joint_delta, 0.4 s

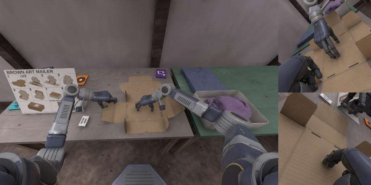R joints 35 60 -87 76 88 -59 -50, 491 -43 17, 0 1 -100, 11 99 1, 85, tips 16 -2 124, 24 96 125, 6 100 126, -10 40 66, -21 39 60. L joints 53 38 -50 83 80 -89 -67, 484 185 77, 8 -27 -96, -26 93 -28, 23, tips 17 -22 104, 16 -77 107, 6 -43 74, -10 -40 66, -21 -39 59. Torso joints 563. Base. Head 0 48. Camera 107 -1 622, 67 0 -74, 0 -100 0

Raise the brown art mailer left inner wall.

R493489492479496505487498t499504501i500500500m499504500r500500499l499500499 L531481472409469517389505t499505502i500500500m500500500r500500500l500500500 B500500501 E499500
